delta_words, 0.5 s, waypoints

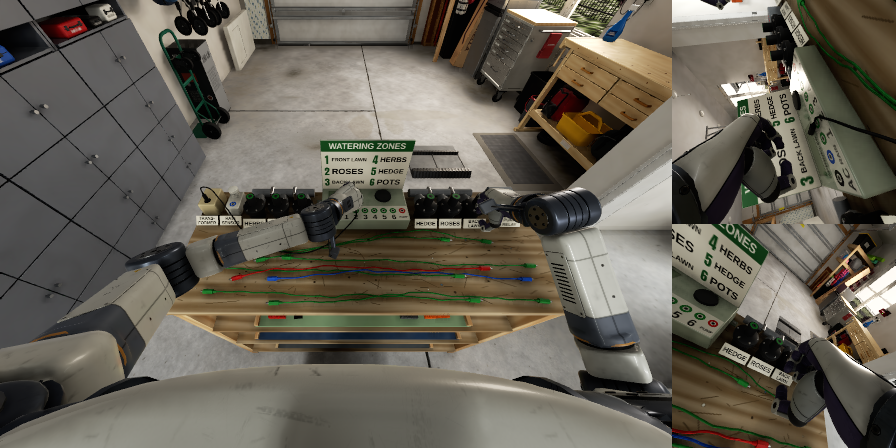R 387 475 375, 3 99 12, 13 -12 98, 10, tips 17 29 107, 18 65 108, 6 44 74, -10 40 66, -21 39 59. L 20 513 490, -23 54 81, -95 7 -31, 10, tips 17 -29 107, 17 -65 108, 6 -43 75, -10 -40 66, -22 -39 59. Base. Head 0 53. Camera 1523, 0 80 60, 100 0 0

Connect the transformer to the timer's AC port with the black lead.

R right 61 near 25 tipnear 5 cw 14 tipleft 8 open 1t500500500i500501500m500500500r500500500l500500500 L right 46 down 37 away 34 tipaway 3 cw 7 tipleft 5 open 1t500500500i500500500m500500500r500500500l500500500
